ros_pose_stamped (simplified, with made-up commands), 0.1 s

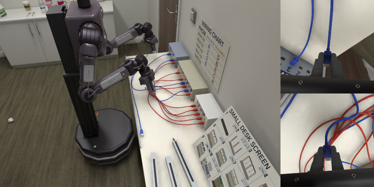R 386 -242 839, 25 -15 -96, 60 80 3, 14. L 499 271 840, 27 16 -95, -61 79 -4, 14. Base. Camera 205 -1257 1699, 8 75 -65, 99 -14 -4
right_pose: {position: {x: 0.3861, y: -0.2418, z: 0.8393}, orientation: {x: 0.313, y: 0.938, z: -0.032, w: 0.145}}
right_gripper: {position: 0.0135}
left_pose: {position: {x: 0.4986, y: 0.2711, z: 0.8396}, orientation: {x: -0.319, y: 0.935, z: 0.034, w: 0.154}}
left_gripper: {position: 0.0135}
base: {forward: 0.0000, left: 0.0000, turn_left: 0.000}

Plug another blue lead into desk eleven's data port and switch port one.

right_pose: {position: {x: 0.4087, y: -0.2029, z: 0.8387}, orientation: {x: 0.243, y: 0.958, z: -0.016, w: 0.154}}
right_gripper: {position: 0.0000}
left_pose: {position: {x: 0.5215, y: 0.2791, z: 0.8398}, orientation: {x: -0.248, y: 0.955, z: 0.026, w: 0.163}}
left_gripper: {position: 0.0000}
base: {forward: 0.0001, left: 0.0000, turn_left: 0.000}
